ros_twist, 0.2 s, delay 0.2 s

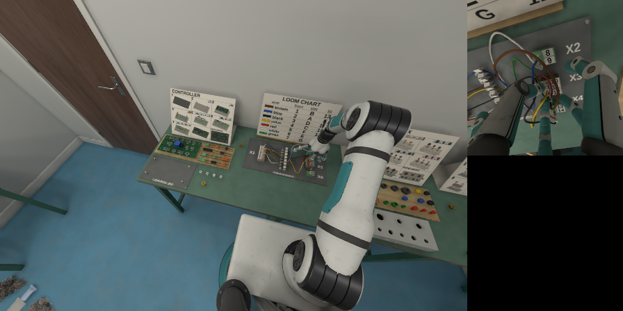R 658 -103 927, 0 0 -100, -93 -37 0, 29, tips 0 -14 147, 59 -19 147, 20 28 147, -11 15 147, -110 -35 131. Base. Camera 12 204 1760, 53 14 -83, 25 -97 0

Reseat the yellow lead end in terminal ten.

twist: {linear: {x: 0.000, y: 0.000, z: 0.000}, angular: {x: 0.00, y: 0.00, z: 0.00}}
gripper: {position: 0.020}
thumb: {thumb_x: 0.000, thumb_y: 0.000, thumb_z: 0.000}
index: {index_x: 0.000, index_y: 0.000, index_z: 0.000}
middle: {middle_x: -0.010, middle_y: -0.008, middle_z: 0.003}
ring: {ring_x: 0.000, ring_y: 0.000, ring_z: 0.000}
little: {little_x: 0.000, little_y: 0.000, little_z: 0.000}
cmd_vel: {linear: {x: 0.000, y: 0.000}, angular: {z: 0.00}}
